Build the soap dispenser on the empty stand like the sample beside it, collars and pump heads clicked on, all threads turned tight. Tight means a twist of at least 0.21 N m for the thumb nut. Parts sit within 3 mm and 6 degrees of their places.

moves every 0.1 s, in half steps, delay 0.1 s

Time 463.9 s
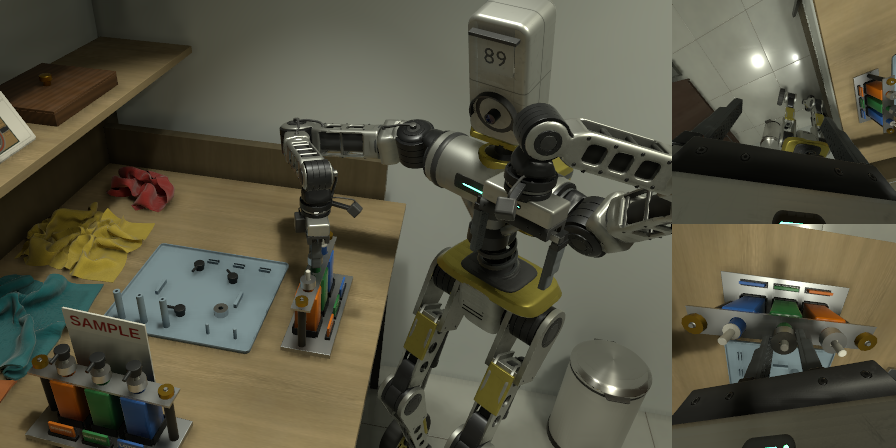C533 R495706524500600499515499401032e481665594 L569637431500600500432500574110e638603435

R507504499
R504504496
R501504496
R499502496500500500500
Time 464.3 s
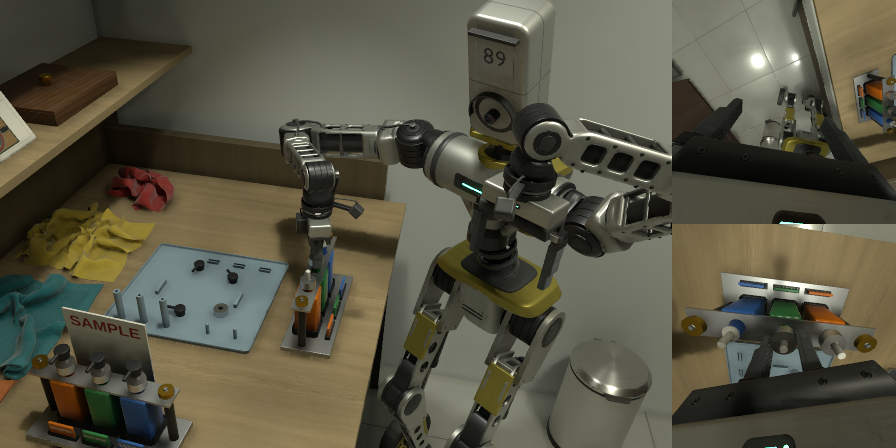C533 R496707524500600500515501401032e481665593 L569637431500600500432500574110e638603435

R496500496
R494500500
R494500503
R496500504
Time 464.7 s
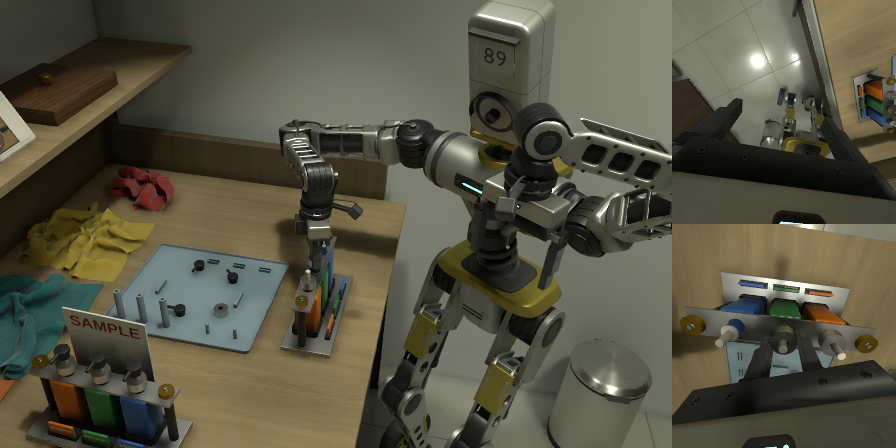C533 R495707524500600500515500401032e481665593 L570636431500600500432500574110e638603435

R499500504
R500500503
R501502501
R501506501
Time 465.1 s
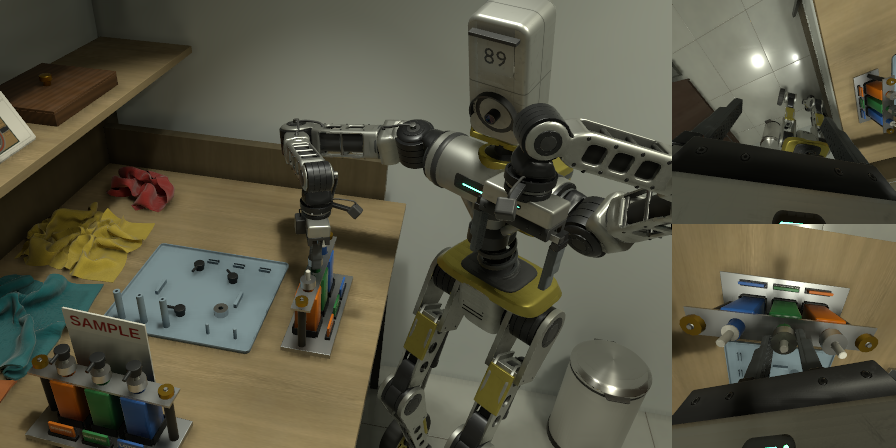C533 R495707524500600500515500401032e481665593 L569637431500600500432500574110e638603435

R500508500
hold
R500502500
hold
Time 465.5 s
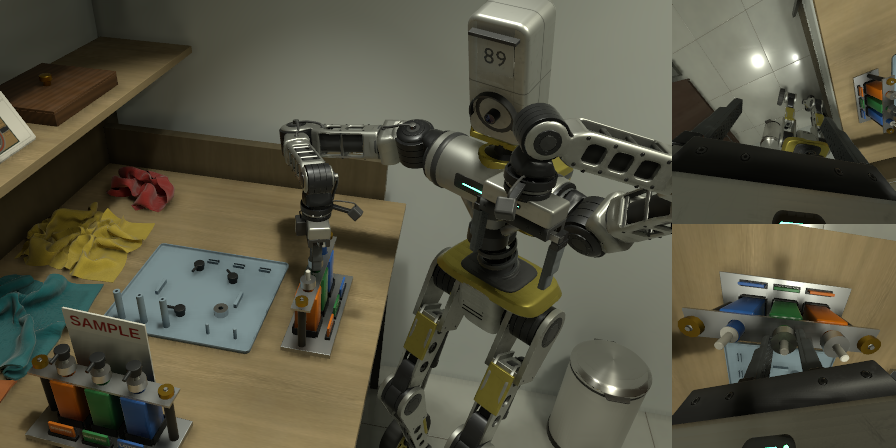C533 R495708524500600500515500401032e481666593 L569637431500600500432500574110e638603435

hold
R500504500
R500510500
R500518500
R500524500
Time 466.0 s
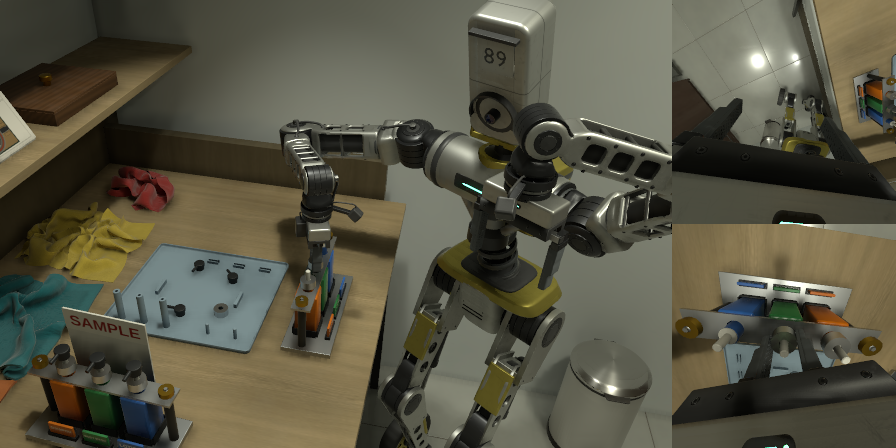C533 R495709524499600500515500401032e481666594 L570636431500600500432500574110e638603435

R500528500
R500532500
R500532503
hold
